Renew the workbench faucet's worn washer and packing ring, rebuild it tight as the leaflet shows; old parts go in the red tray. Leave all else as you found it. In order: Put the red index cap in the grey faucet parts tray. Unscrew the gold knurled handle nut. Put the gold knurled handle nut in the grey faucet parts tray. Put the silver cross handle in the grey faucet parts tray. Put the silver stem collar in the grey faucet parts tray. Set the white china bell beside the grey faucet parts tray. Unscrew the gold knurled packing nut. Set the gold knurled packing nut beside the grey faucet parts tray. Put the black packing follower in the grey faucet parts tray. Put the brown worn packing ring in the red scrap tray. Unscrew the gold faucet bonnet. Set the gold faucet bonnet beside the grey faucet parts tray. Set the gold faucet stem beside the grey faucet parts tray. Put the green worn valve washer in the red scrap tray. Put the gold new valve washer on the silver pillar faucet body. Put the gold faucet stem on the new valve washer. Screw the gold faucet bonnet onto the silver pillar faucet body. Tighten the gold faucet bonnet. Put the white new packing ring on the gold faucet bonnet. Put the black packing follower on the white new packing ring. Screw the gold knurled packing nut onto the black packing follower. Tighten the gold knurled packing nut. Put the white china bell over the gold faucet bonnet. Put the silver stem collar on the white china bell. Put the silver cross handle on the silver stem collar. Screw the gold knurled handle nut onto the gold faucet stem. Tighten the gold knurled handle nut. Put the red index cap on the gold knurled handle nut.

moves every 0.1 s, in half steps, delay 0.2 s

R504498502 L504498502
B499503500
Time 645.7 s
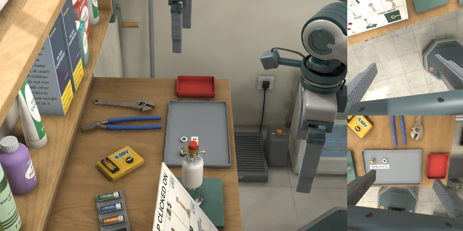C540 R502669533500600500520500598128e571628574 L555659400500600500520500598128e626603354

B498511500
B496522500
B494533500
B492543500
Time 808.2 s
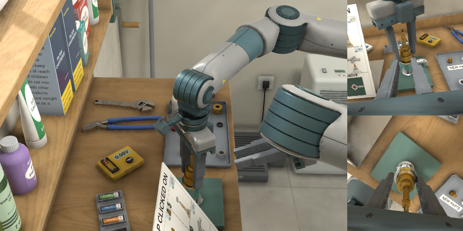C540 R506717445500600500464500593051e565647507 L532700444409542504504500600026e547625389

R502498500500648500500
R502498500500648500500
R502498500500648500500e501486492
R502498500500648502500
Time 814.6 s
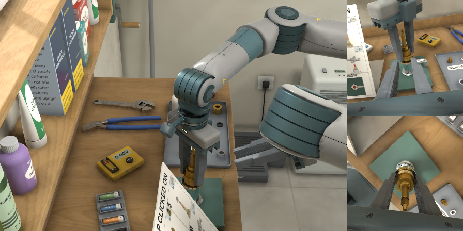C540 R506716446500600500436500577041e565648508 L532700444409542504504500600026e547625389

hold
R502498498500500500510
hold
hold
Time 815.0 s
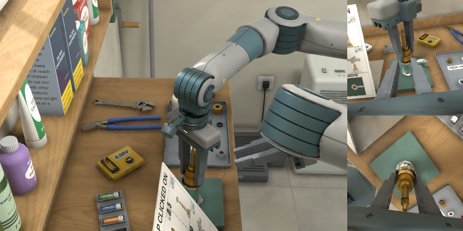C540 R506716446500600500435500576041e565648508 L532700445409542504504500600026e547625389

hold
R504498500500508500500
R504498500500546500500
R502498500500590500500e500492494
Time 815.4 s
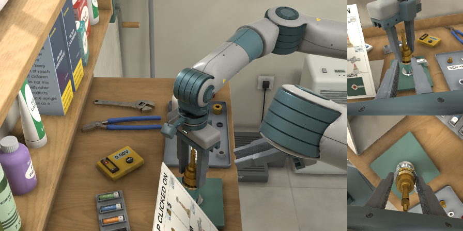C540 R506716446500600500435500576051e565648508 L532700444409542504504500600026e547625389

R502498500500626500500
R502496500500642500500
R502496500500648500500
R502498500500650500500
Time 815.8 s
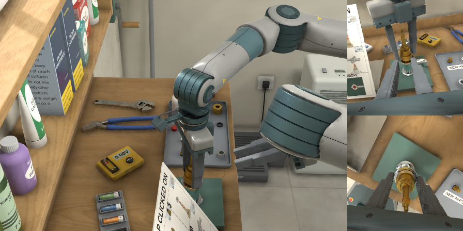C540 R506716446500600500477500597051e565647507 L532700444409542504504500600026e547625389

R502498500500652500500
R504498500500652500500
R502498500500652500500e503482492
R502498500500652500500
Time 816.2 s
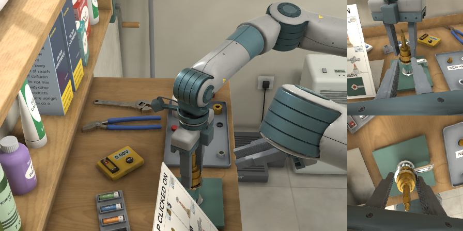C540 R506716446500600500556500583051e566645507 L532700444409542504504500600026e547625389

R502496500500652500500
R504498500500652500500
R504498500500652502500
R502498500500652502500
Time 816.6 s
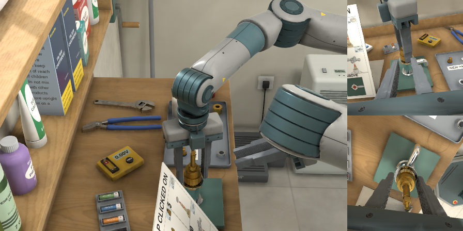C540 R506716446500600500599500514051e566642506 L532700444409542504504500600026e547625389

R502498500500652502500
R502498500500652500500
R502498500500652500500
R502498500500652500500
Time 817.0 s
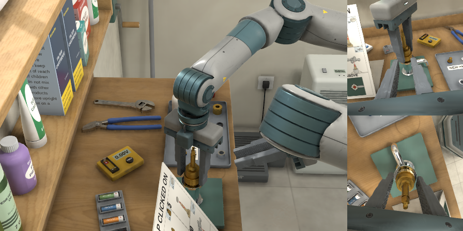C540 R506716446500600500577500436051e566640506 L532700444409542504504500600026e547625389

R502496498500652500500e503480486
R504498500500652500500
R504498500500652500500
R502498500502652500500
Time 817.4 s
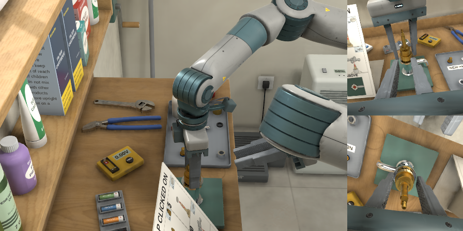C540 R506716446500600500504500400051e567637505 L532700444409542504504500600026e547625389

R502498500502652500500
R502496500502652502500
R502496500500652502500e506472480
R504498500500652500500
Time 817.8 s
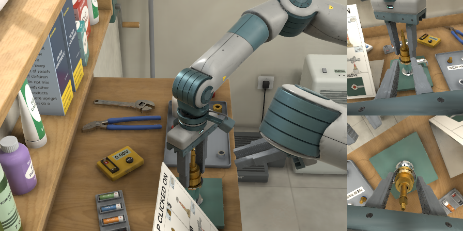C540 R506716446500600500428500430051e568633503 L532700444409542504504500600026e547625389

R502498502500652500500
R502498500500644500500
R502498500500606500500
hold
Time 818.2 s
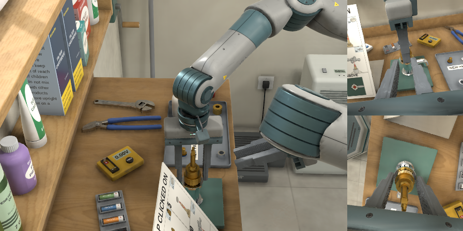C540 R506716446500600500400500506051e569627500 L532700444409542504504500600026e547625389

R502498500500526500500
R502498502500508500460
R502498500500502500460
R504498500500500500460
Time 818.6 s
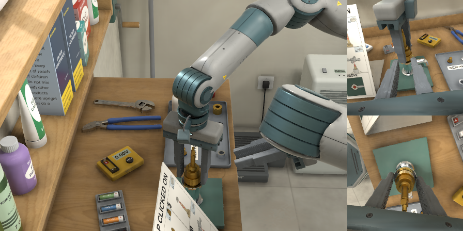C540 R506716446500600500409500541051e570625498 L532700444409542504504500600026e547625389

R502498500500500500490
R502496500500492500490
R502496500500454500490
R502496500500410500500
R502496500500374500500
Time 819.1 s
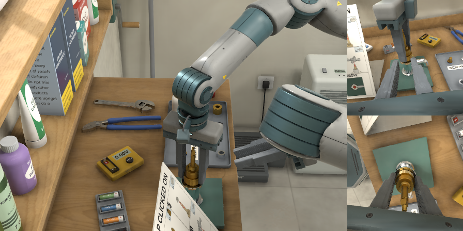C540 R506716446500600500409500541041e570625498 L532700444409542504504500600026e547625389

R502496500500358500500
R502496502498350500500
R500496502498348500500
R500496500498348500500
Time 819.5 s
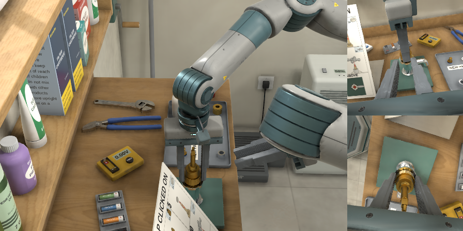C540 R507716446500600501401500485041e569628500 L532700444409542504504500600026e547625389

R500496500500348500500
R498496500500348500500e496526506
R498496500500348500500
R498496498498348500500
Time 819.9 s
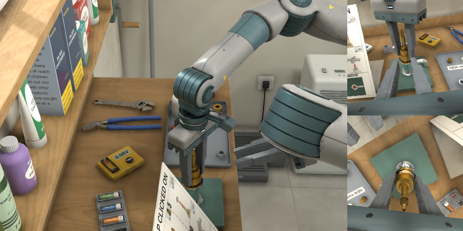C540 R507716446500600500445500417041e568633503 L532700444409542504504500600026e547624389

R500496498498348500500
R500496498498348500500
R500496498498348500500
R500496496498348500500
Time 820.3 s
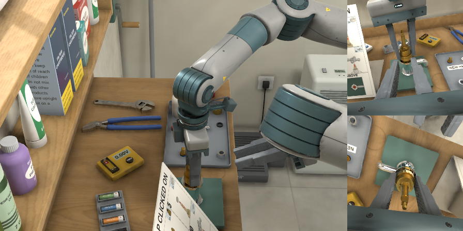C540 R507716446501600501525500403041e567637504 L532700445409542504504500600026e547625389

R500496496498348500500
R500496496498346500500
R500496496498346500500e494522500
R500496496498346498500
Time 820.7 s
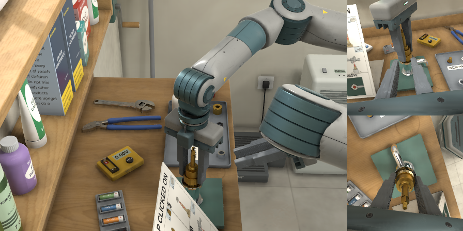C540 R507716446500600501588501453041e566640506 L532700445409542504504500600026e547625389

R500496496498348498500
R502496496498348498500
R502496496500348498500
R502496496500348498500
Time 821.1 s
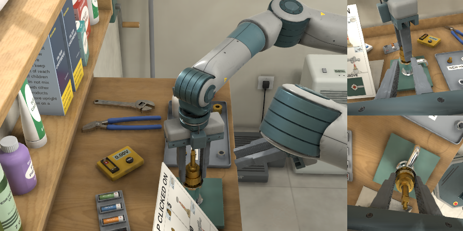C540 R506716446499600501594501535041e566643507 L532700445409542504504500600026e547624389

R502496496500348498500
R502496496500348498500e497514492
R502496496502346498500
R502496496502346498500
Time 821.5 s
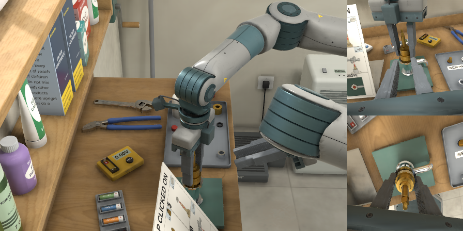C540 R506716446499600500538501593041e566646508 L532700445409542504504500600026e547625389

R502496498502354498500
R502496498502394500500
hold
R502496498502474500500
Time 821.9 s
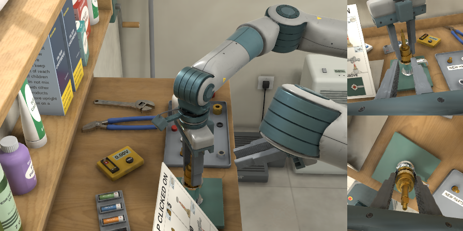C540 R506716446500600499457501590041e565648508 L532700445409542504504500600026e547625389

hold
hold
hold
hold
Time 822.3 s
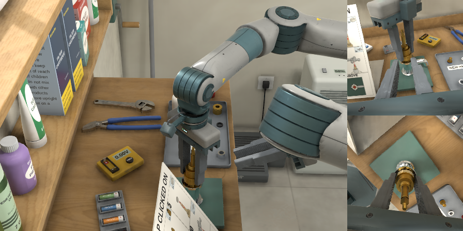C540 R506716446500600500435500576041e565648508 L532700445409542504504500600026e547625389

R502496498500500500510
hold
hold
hold
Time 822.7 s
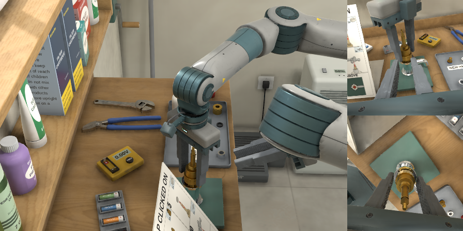C540 R506716446500600499434501575051e565648508 L532700444409542504504500600026e547624389

R502500500502508500500
R502500500502546500500
R502498500502590502500
R504498500500622502500
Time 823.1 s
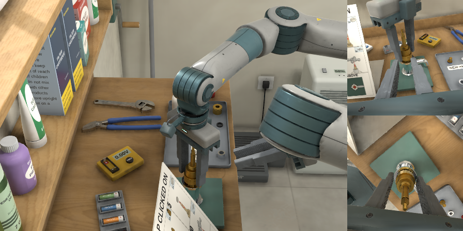C540 R506716446500600500436500577051e565648507 L532700444409542504504500600026e547625389

R504498500500638502500e500488496
R502498500500644500500
R502496500500648500500
R502498500500648500500
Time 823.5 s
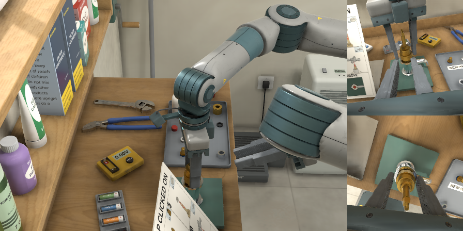C540 R506716446500600500495500600051e565647507 L532700444409542504504500600026e547625389

R504498500500648502500
R502498500500648502500
R502498500500650502500
R502496500498650500500e501484492
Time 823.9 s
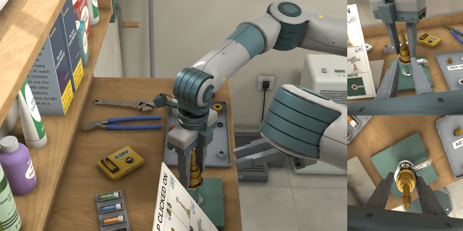C540 R506716446500600501569500572051e566645507 L532700444409542504504500600026e547625389

R502498500498642500500
R502498500500602500500
R502498498500558500500
hold
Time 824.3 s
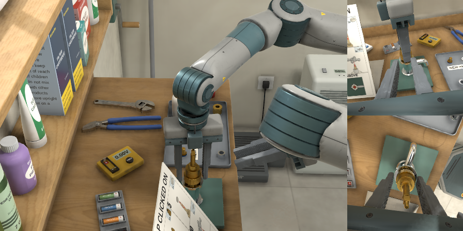C540 R506716446500600500600500501051e566642506 L532700444409542504504500600026e547625389

R504498500500508500460
R504498500500502502460
R504498500500502502460
R502498500500500502490
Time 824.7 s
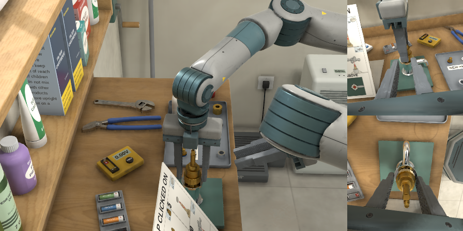C540 R506716446501600500599499484042e566641506 L532700444409542504504500600026e547625389

R502498500500492502490
R502498500500454502490
R502498500500412500500
R502498500500378500500
R500496500500362500500
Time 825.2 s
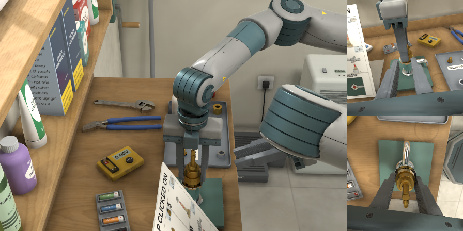C540 R506716446500600500599500490042e566641506 L532700444409542504504500600026e547625389

R500496500500354500500
R500496500500352500500
R500498500500352500500
R498496500498352500500
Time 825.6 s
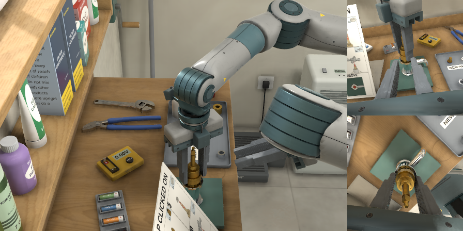C540 R507716446500600500582500557042e566644507 L532700445409542504504500600026e547625389

R498496500498352500500
R498494500500350500500
R498492498498350502500e498506498
R498492498498358502500
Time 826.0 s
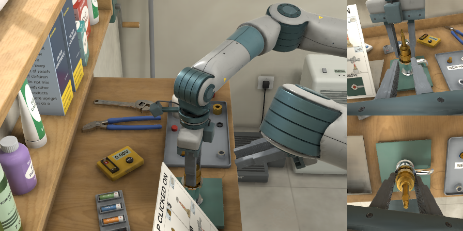C540 R507716446501600500515500599042e565647507 L532700445409542504504500600026e547625389

R498492498498396502500
R498492496
hold
hold
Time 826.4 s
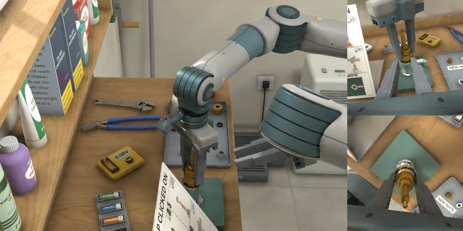C540 R507715446501600500443500582042e565647507 L532700445409542504504500600026e547625389

hold
hold
R498470496500506502500
R498442496500512502500
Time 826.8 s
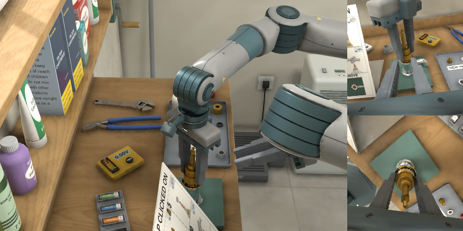C540 R507715446501600500434500575042e565648507 L532700445409542504504500600026e547625389

R500410496500520502500
R502388498500526502500
R504376500500528500500
R504372502500530500500
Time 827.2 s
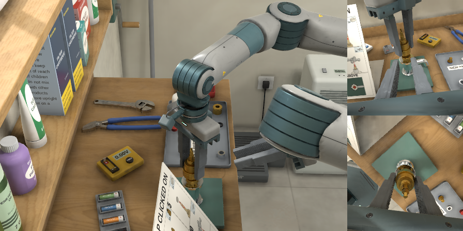C540 R506709446500600500438500579042e566644506 L531700444409542504504500600026e547625389

R505388512500530500500
R510410527500530500500
R515444557500530500500
R519476586500530500500
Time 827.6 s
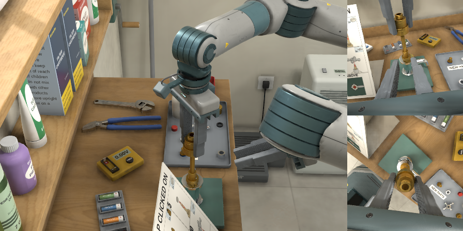C540 R506690446500600500451500587042e568633504 L532700444409542504504500600026e547625389

R523512608500530500500
R525538618500530500500e525520612
R527562619500530500500e527532613
R525576612500530500500e528542607
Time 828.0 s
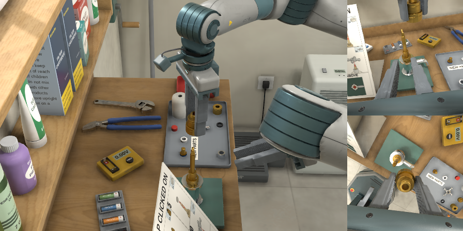C540 R508684457500600500467500594042e571630514 L532700444409542504504500600026e547625389

R526590604500530498500e530548599
R522600596500530498500
R519610584500530500500
R518618574500530500500
